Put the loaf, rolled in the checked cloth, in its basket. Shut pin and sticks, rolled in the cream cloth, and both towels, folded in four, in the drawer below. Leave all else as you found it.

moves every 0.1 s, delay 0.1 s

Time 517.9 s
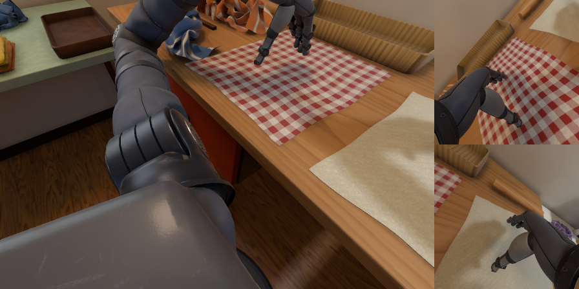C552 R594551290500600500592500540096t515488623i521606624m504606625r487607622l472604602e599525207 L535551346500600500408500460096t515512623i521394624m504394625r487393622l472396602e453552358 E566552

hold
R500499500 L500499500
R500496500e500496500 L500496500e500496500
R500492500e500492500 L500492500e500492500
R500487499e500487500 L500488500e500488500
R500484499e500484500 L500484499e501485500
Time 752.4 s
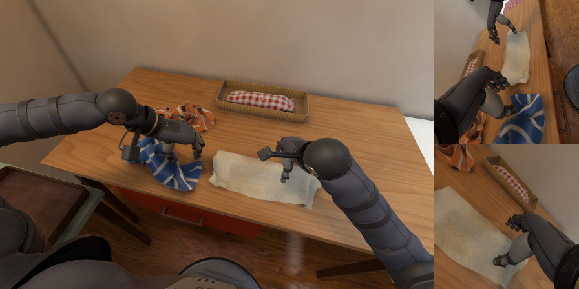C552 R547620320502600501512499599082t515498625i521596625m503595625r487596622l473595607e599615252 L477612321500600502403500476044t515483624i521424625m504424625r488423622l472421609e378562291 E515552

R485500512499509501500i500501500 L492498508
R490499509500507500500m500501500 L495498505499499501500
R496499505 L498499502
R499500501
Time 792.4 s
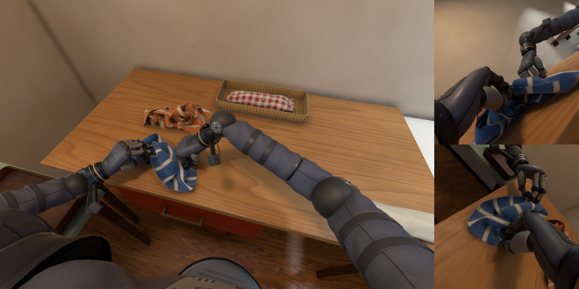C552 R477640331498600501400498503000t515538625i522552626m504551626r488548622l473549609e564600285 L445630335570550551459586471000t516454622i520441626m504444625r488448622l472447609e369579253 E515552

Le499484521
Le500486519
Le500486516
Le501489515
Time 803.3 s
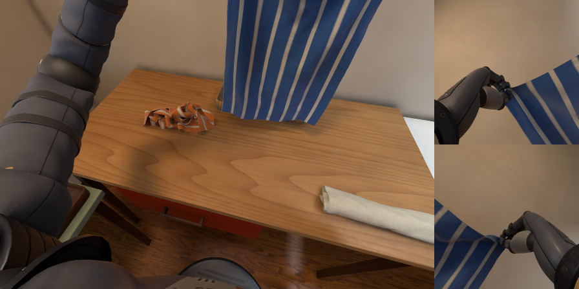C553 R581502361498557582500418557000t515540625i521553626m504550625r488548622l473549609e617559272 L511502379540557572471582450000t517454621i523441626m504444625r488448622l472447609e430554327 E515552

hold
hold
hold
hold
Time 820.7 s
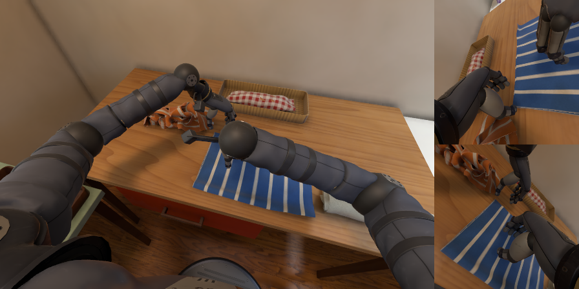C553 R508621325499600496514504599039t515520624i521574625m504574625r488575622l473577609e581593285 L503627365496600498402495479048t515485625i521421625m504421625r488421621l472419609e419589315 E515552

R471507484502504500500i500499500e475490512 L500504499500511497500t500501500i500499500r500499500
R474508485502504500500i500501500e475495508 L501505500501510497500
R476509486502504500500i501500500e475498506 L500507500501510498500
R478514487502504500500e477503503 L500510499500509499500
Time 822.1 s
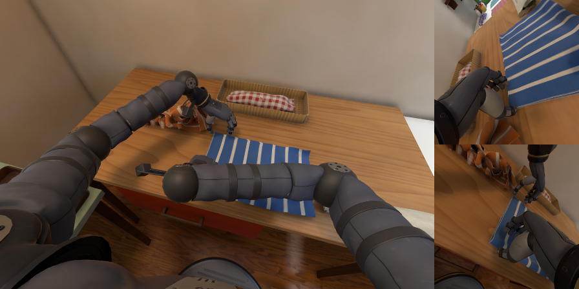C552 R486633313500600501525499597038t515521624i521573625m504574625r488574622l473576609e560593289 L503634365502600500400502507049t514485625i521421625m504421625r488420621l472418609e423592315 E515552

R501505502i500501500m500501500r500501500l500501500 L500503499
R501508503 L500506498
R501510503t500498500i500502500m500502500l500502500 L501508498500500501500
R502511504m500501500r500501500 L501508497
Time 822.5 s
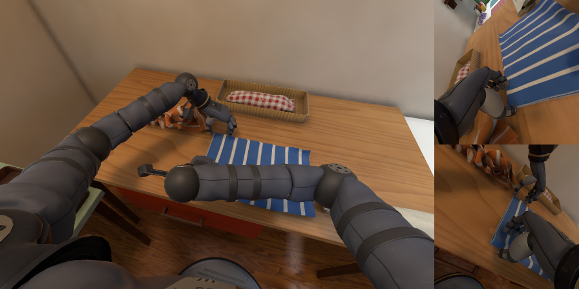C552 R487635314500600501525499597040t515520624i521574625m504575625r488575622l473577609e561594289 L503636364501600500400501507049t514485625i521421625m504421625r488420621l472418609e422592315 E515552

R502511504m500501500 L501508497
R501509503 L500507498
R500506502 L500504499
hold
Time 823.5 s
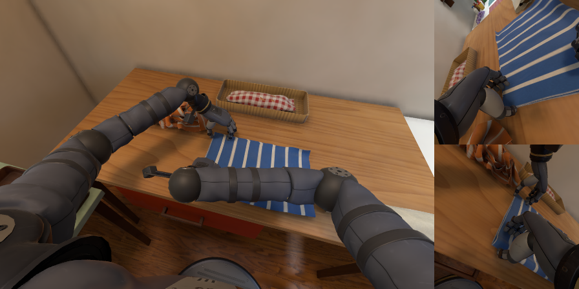C552 R487640316500600501525499597042t515518624i521576625m504576625r488576622l473578609e562595288 L503640363501600500400501507049t514485625i521421625m504421625r488420621l472418609e423594314 E515552

R501503500
R500503500 L500501500m500499500
R500504500 L500502500
L500503500
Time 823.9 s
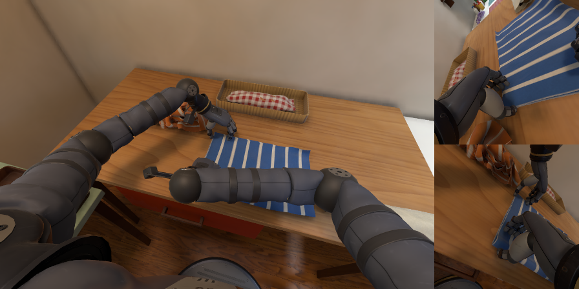C552 R487640316500600502525498597042t515518624i521575625m504576625r488576622l473578609e562596288 L503640363501600500400501507050t514485625i521421625m504421625r488420621l472418609e423594314 E515552

Ri501501500 L500503500
Rt500501500i501500500r500497500l499497500 L500503500t501499500r500503500l500503500
Rt501508499i500496500m500498500r500494500l499494500 L501504500t501490499i500505500m500502500r500506500l500506500
R501503500t501515497i500493499m500496499l500495500 Lt502480497i499510499m500505500
R501503501t501520495i500489498m500494499l500497500 L501503500t502475494i499514498m500507499r500504500l500504500
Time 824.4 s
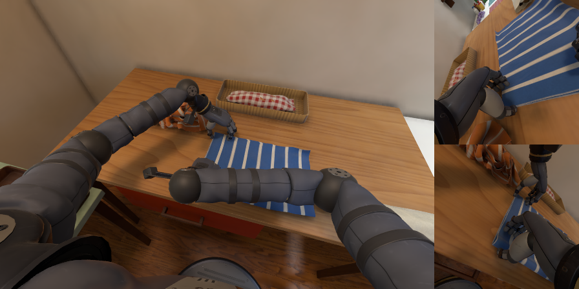C552 R487640316500600502525498597040t515520624i521575625m504575625r488573622l472575609e562596288 L503640364501600500400501507046t515483624i521422625m504422625r488423622l472421609e423594314 E515552

Rt501516496i500489498m500494499r500497500l500497500 Lt501484496m500507499r500505500l500504500
R500503501t500507499i500493499r500497500l500496500 L500503500t500496499i500507499m500505500r500507500l500506500
Rt500498502i500498501r500496500l500496500 L500503500t498521505i501492502m500495502r500497500l500497500
R500500500500500500500t499494503m500499501r500496500l500496500 L500500500500500500500t498525505i501489502m500493502
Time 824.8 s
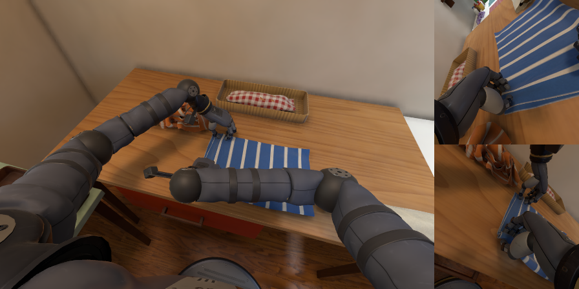C552 R487641317500600502525498597013t516539620i521566624m504569624r488568622l472570609e562596288 L504640363501600500400501507015t517462620i520433624m504430624r488430622l472428609e423594314 E515552

Rt500497502i500499501m500498501r500496500l500497500 Li501488502m500492502
Rt500500501i500497500r500497500l500497500 Lt499514501i500492500m499495501
Rt500503500m500497500r500497500l500497500
Rt500503499i500496499m500497500r500497500l500497500 Lt500508500
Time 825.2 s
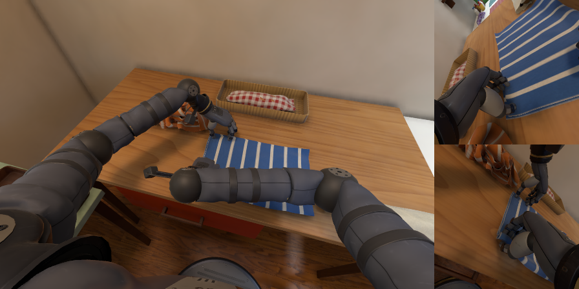C552 R487640317500600502525498597016t516534623i521565625m504567625r488564622l472566609e562596288 L504640363501600500400502507044t515481625i521422626m504424626r488425622l472423609e423594314 E515552

Rm500497500r500497500l500497500 Li500503500
Rt500501500i500498500r500497500 Li500505500
Rt500499500m500499500 Lt500503500
Rl500499500 Lt500502500m501499500
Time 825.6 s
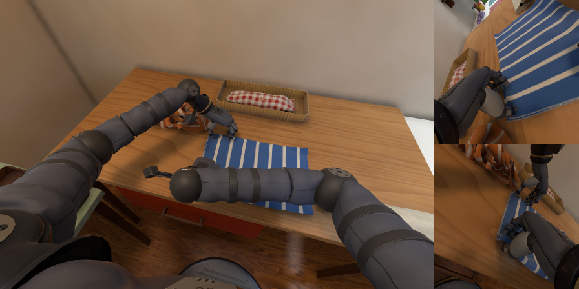C552 R487640317500600502525498597013t516536623i521563624m504564625r487561622l473562609e562596288 L504640363501600500400501508047t515485625i521423626m503423626r488425622l472423609e423594314 E515552

Rt500499500l500499500 Lt500501500m501500500
Rt500499501i500500501
Rt500501500i500499500 Lt500500499
R500501501t501510497i500495498m500497499 Lt500499500m500501500
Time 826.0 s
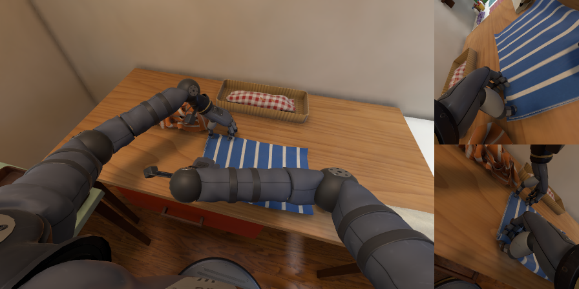C552 R487640317500600502525498597014t516534623i521563625m504564625r487560622l473561609e562596288 L504640363501600500400501508046t515485625i521424626m504423626r488425622l472423609e423594314 E515552

R500502502t502520493i500489496m500494498r500498499l500499500
R501501503t502523491i500487496m500493498 Lt500498501
R501501503 Lt500498500
Rm500494498r500498500l500499500 Lt499498500i500501500
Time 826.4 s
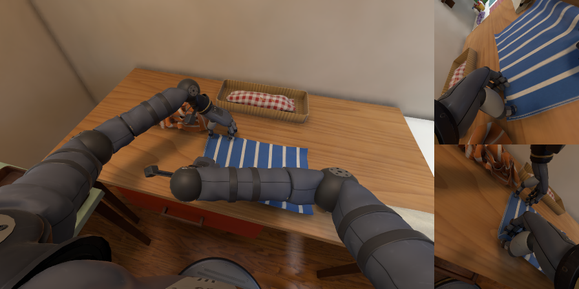C552 R488640317500600502525498597002t517542621i521559624m504561624r487559622l473561609e562596288 L504640363501600500400501507045t515484625i521425626m504424625r488425622l472423609e423594314 E515552

R500501502t501518492i499489496m500494498r500497500l500498500 Lt499497500
Ri499488496m500494498l500498500 Lm499501500
Rm500494498l500498500 Lt500497500
Rt501519491i499487496m501493498r500498500
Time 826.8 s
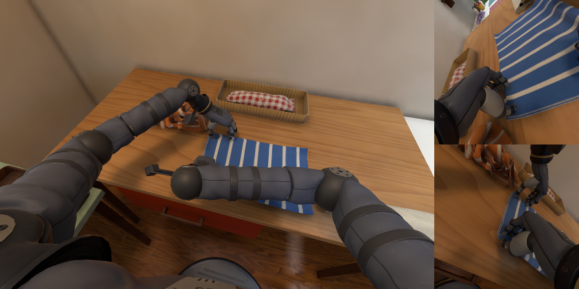C552 R488640318500600502525498597002t517542622i521559624m504560624r487557622l473559609e562595288 L504640363501600500400501507043t515483625i521425626m504425625r488425622l472423609e423594314 E515552

Rr500498500l500499500 Lt500497499
Rt501520491i499487495l500499500
Ri499487495m500493497r500498499l500498500 Lm501500499
hold
Ri500486495r500498500 Lt500501500i500498499m501498500r500499500l500498500
L500499501500501500500
Rt502521490 L499496501t500502501i499497500m500498501r500498500l500498500
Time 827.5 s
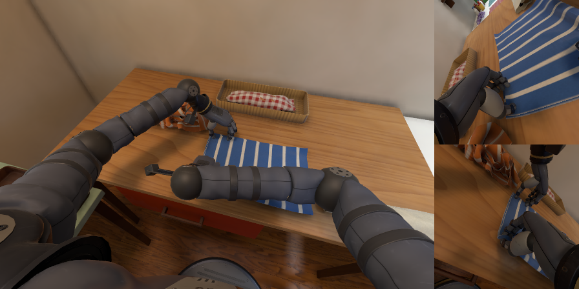C552 R488640318500600502525498597001t517542622i521558625m504558625r487556622l473556609e562595288 L504640363501600500400501508041t515481624i521425625m504425625r488424622l472422609e423594314 E515552

L499493501500502500500t499503500i500498500r500498500
L497493501500503500500t500503500m499498500r500498500l500498500
L493495502i500499500
L489498503t500502501m500498500r500498500l500498500
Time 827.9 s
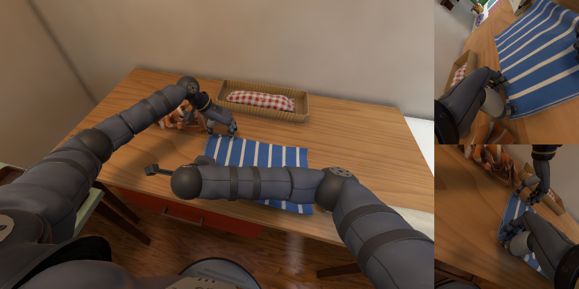C552 R488640318500600502525498597001t517542622i522558625m504558625r487555622l473556609e562595288 L503638363501600500401501511046t515484624i521422625m504423625r487422622l472420610e423593315 E515552

Rr500499499 L488499503t500501500
L489501503t500501500
L492504503
L496506502
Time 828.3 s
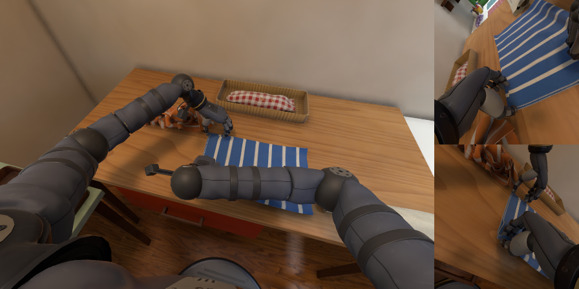C552 R488640318500600502525498597001t517542622i522558625m504558625r487554622l473556609e562595288 L499637365501600500401501511049t515485624i521421625m504421625r487420621l472418610e421593314 E515552

L499507501
L500506500
L500504500
hold
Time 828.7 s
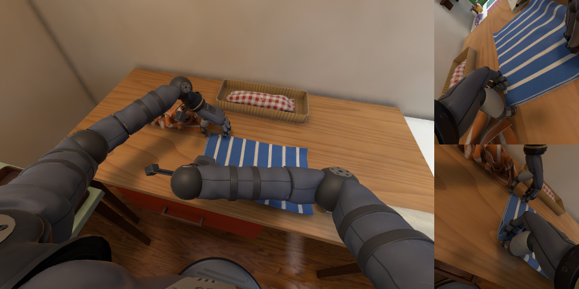C552 R488640318500600502525498597001t517542622i522558625m504558625r487554621l473556609e562595288 L498640365501600500401501511049t515486624i521421625m504421625r487420621l472418610e421594313 E515552

hold
Li500499500
L500501500
L500502500
hold
L500502500i501499501
hold
L500503500
hold
Lt500499500i500501500m500501500r500501500
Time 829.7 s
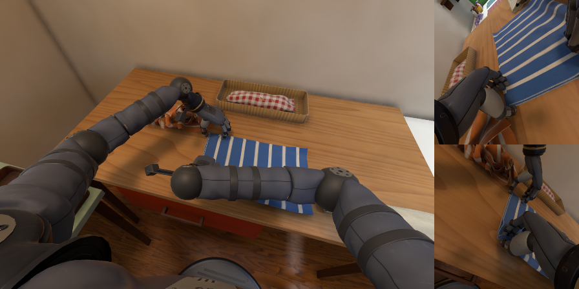C552 R488640318500600502525498597001t517542622i522558625m504558625r487554621l473556609e562595288 L498640365502600500401502511049t515486624i521422626m504421625r487420621l472418610e421594313 E515552

Lt500496500i500502500r500507500l500507500
Lt501489499i500506499m500503499
L500504499t500495500i500503500m500502500
L501503500t500501500i500501500m500501500r500499500l500499500
L500503500t500498500i500502500m500501500r500502500l500502500
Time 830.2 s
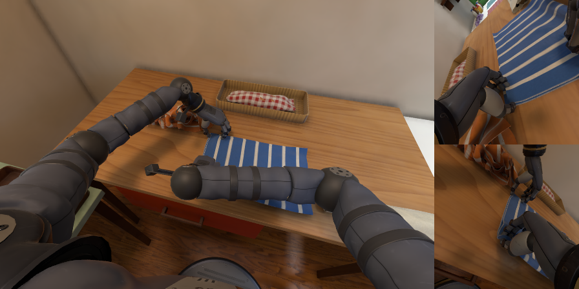C552 R488640318500600502525498597001t517542622i522558625m504558625r487554621l473556609e562595288 L498640365502600500401502511040t515479624i521424625m504423625r487427622l472425610e421594313 E515552

L500504500t501490498i500505499m500503499
L500504500t501486497i500507499m500504499
L501503500t500492499i500506500m500503500r500502500l501502500
L500503500t500492499i500507500m500503500r500502500l501502500
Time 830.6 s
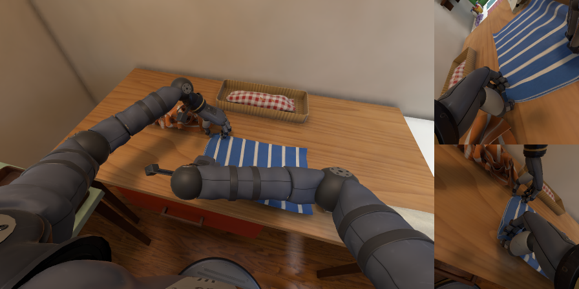C552 R488640318500600502525498597001t517542622i522558625m504558625r487554621l473556609e562595288 L499640365502600500401502511028t516470622i521428625m504426624r487429622l472427610e421594313 E515552

L500504500t500497500r500503500l500503500
Lt500499500i500504500m500502500r500504500l500504500
L500504500t500502501i500502500m500502500r500504500
Lt500502501i500501500r500502500
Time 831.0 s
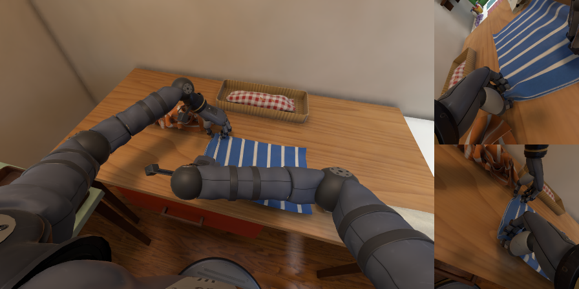C552 R488640318500600502525498597001t517542622i522558625m504558625r487554621l473556609e562595288 L499640365502600500401502511022t515468623i521432625m504429625r488433622l472431610e421594314 E515552

L500504500t500505501i500499500r500498500l500498500
Lt500507501i500497501m500499501r500495500l500496500
L500504501t500505501i500499501m500501501r500497500l500498500
L500504501i500498501
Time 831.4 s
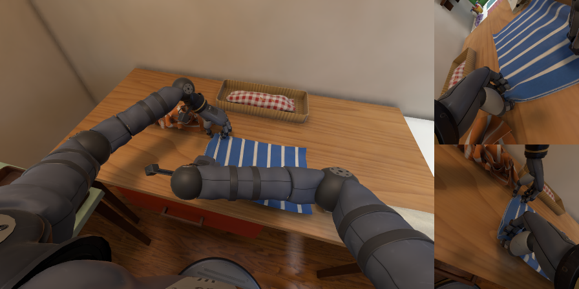C552 R488640318500600502525498597001t517542622i522558625m504558625r487554621l473556609e562595288 L500640365502600500401502511027t515473624i521433624m504430625r488431622l472429610e422594314 E515552

L501505500
Rm500493497 Li500497501
L501504500t500499500m500501500r500501500
Lt500494499i500500501m500502500r500506500l500506500
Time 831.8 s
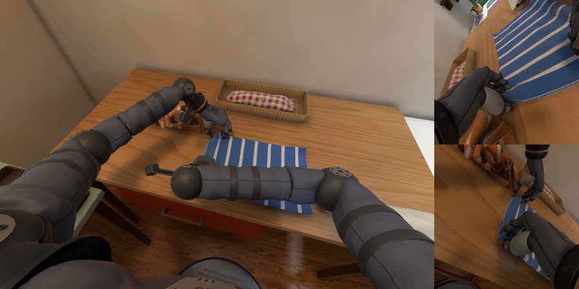C552 R488640318500600502525498597001t517542622i522558625m504558625r487554621l473556609e562595288 L500640365502600500401502511027t515475624i521434625m504431625r488430622l472429610e422594314 E515552

L501504500t501484496i500505499m500504499r500506500
L501504500500500500500t502476492i500510497m500507498r500505500
L501504500t502482494i500508498r500503500l500503500
L501504501t502486495i500509498m500505499r500503500
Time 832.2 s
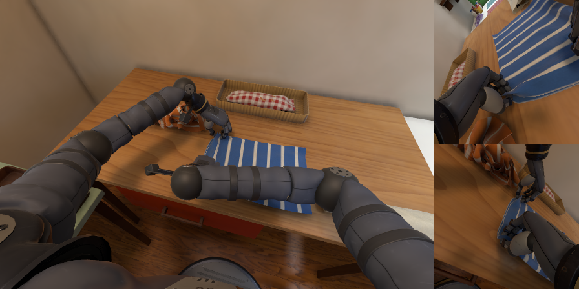C552 R488640318500600502525498597001t517542622i522558625m504558625r487554621l473556609e562595288 L501641365502600500401502511005t516458620i521439623m504437624r488437622l472435610e422594314 E515552

Lt501491497l500502500
L500504501t500494499i500506499r500502500l500502500
Lt500498500i499504499r500503500l500503500
L500504500m500502500
L501504500t500499500i500503500r500503500l500502500
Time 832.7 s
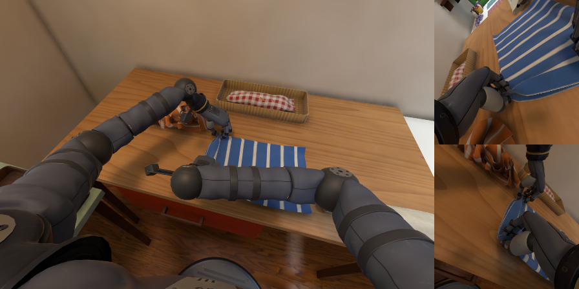C552 R488640318500600502525498597001t517542622i522558625m504558625r487554621l473556609e562595288 L501640365502600500401502511002t516457621i521440624m504439624r488441622l472439610e423594314 E515552

Lt500502501i500501500m500500501
L501504501t500503502i500500501l500501500
L502504501t501494498i500504499m500502499l500501500
L503504500t502483493i500508498m500505498r500501500l500502500
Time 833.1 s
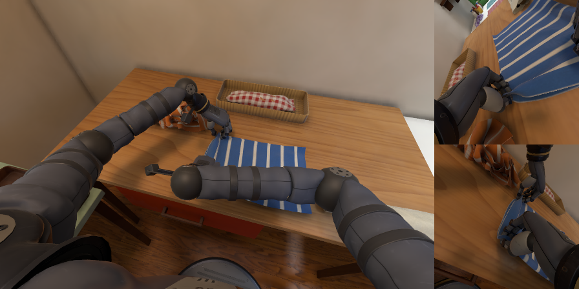C552 R488640318500600502525498597001t517542622i522558625m504558625r487554621l473556609e562595288 L502641365502600500401502511004t515461623i521443624m504440624r488443622l472440610e423595314 E515552

Lt503479491i499510497m500506498
Lt502480491
Lt502479490i499510496r500501500
L500504501i500511496m500506498r500502500l501501500
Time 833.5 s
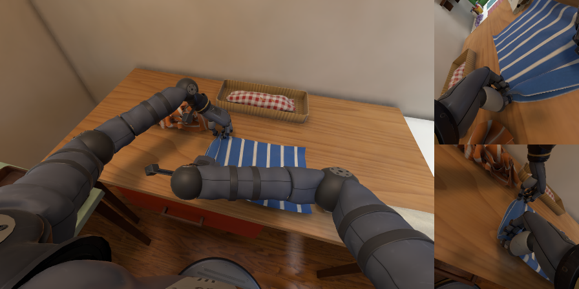C552 R488640318500600502525498597001t517542622i522558625m504558625r487554621l473556609e562595288 L503640365502600500401502511001t515459622i520443624m504442624r488445622l472442610e424595314 E515552

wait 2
Lt503478490i499512496l500501500
hold
R500499500500500501500 L500501500m501506498r500501500
R501495500500500502500 L500498501l500501500
R501490499500500503500 L501492501m500506498
R502485499500500504500r500499500l500499500 L502485500500500501500i500513495m500506497r500501500
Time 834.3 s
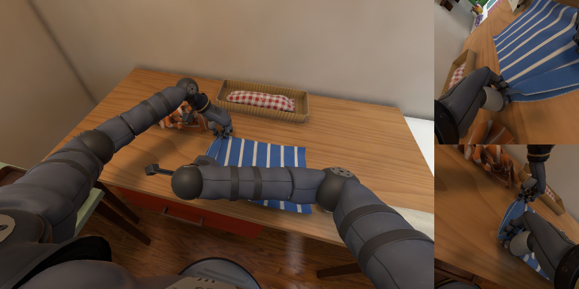C552 R488639318499600502525498597001t517542622i522558625m504558625r487554621l473556609e563595288 L503640364502600500401502511001t516459622i520443624m504443625r488446622l473444610e424594314 E515552

R502481498501499505500i498485494 L502480499t503477490m500506497l500501500
R503480498501499506500 L502480499
R505481497501500506500 L503482499500499501500
R506481497501500506500e513495501 L505482499500498502500i499515495m500506498
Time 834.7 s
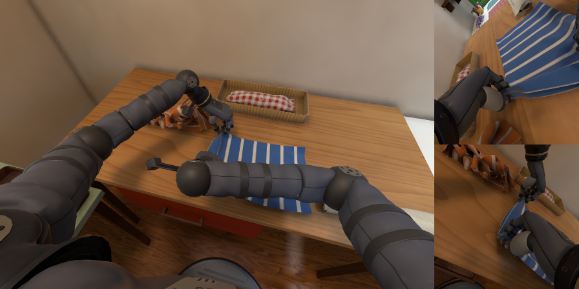C552 R488632317492600503524499597001t517542622i520559625m504557624r487554622l473555609e567594288 L503633364501600500401501511000t516458623i521442625m504444624r488447622l472445610e424592316 E515552

R508481497501500505500e514494501 L507482499
R510481497501500505500e515495499 L508483498501498501500t503477489m501507498r500501500l500501500
R512481496501500505500 L509484498501498502500t503476488i500515494m501507497
R513482495502500505500 L509485497l500501500
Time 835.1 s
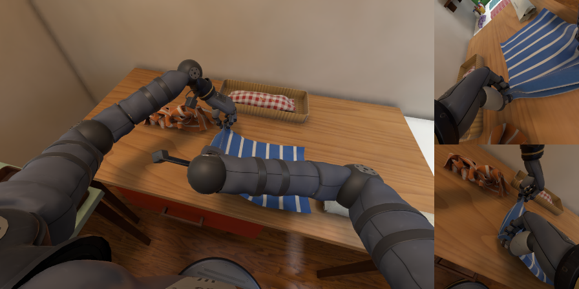C553 R491624316484599505525499597001t517542622i520559625m504557624r487554622l473555609e573592288 L506625363499600500400499509000t516459623i520443625m504444625r488447622l472445610e425589317 E515552

R514483495502500506500 L510485497500499501500t503475488m500507497r500501500
R514484496501500506500 L511486497500498502500
R514486496501500505500 L511487497501498502500
R515487495501500505500 L511488497501498502500i498515494l500501500
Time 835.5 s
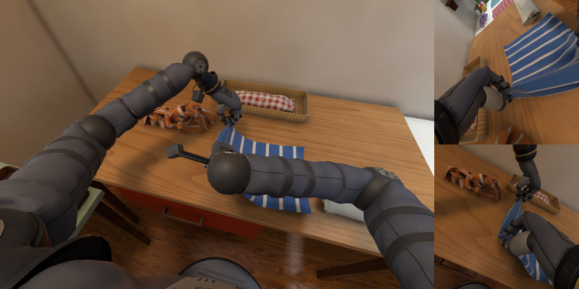C552 R497616314475597507525499597001t517542622i520559625m504557624r487554622l473555609e581592286 L510619362496600500400496506000t516459623i522443625m504444625r488449622l472446610e427586319 E515552

R515488495501500505500 L511489497500498501500
R515489495501500505500e521498492 L513489497500498501500
R516491495501500505500e522498490 L514490497501497501500
R517491495501500506500e523499487 L514491497501497501500
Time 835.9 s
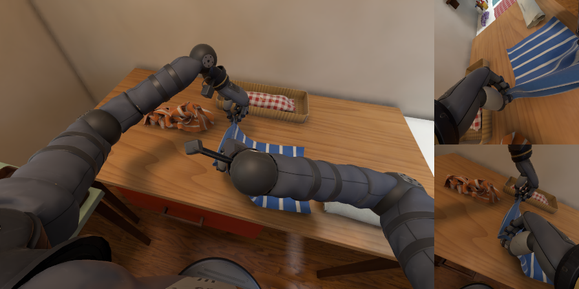C552 R503611312468594509525499597001t517542622i520559625m504558624r487554622l473555609e589591282 L515614361494600501400494503000t516459623i520443625m504444625r488449622l472447610e431584321 E515552

R518491494501500506500e523500485 L515491496501497501500
R519491494501500505500e524499485 L516492496500497502500
R519493494501500505500e524499483 L517493496500497502500
R520493494501500505500e525499480 L518493497501498501500
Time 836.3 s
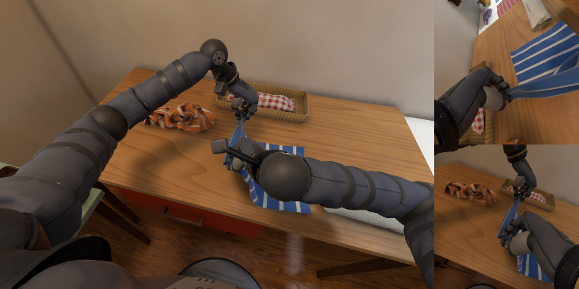C552 R510607310461591511525499597001t517542622i520559625m504558624r487554622l473555609e599591277 L521610360492600502400492499000t516459623i520443625m504444625r488449622l472447610e436582323 E515552

R520494494501500505500e525499478 L518494496501498501500
R519495494501500505500e524498477 L517495496501497501500
R515497495501500504500e520498480 L514496497
R511498496 L510497499
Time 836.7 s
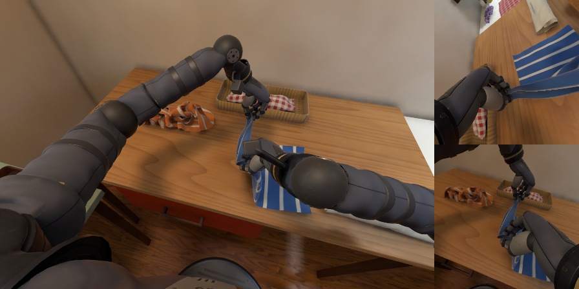C552 R518604308454588512525499597001t517542622i520559625m504558625r487554622l473555609e610590267 L528608358490599502401490495000t515459623i520443625m504444625r488449622l472447610e442580324 E515552

R506500498500500501500 L506499500500499500500
L502500500
hold
hold
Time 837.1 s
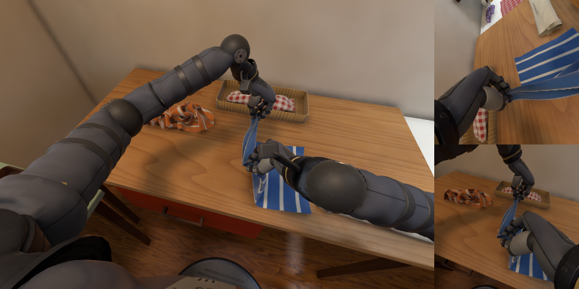C552 R522604307452587513525499597001t517542622i520559625m504558625r487554622l473555609e614590263 L532607357490599502401490494000t515459623i520443625m504444625r488449622l472447610e444579324 E515552

hold
hold
R502502499500500501500 L502501500
R505505499501500502500 L505503500501499501500
R509508498501500504500 L510505498
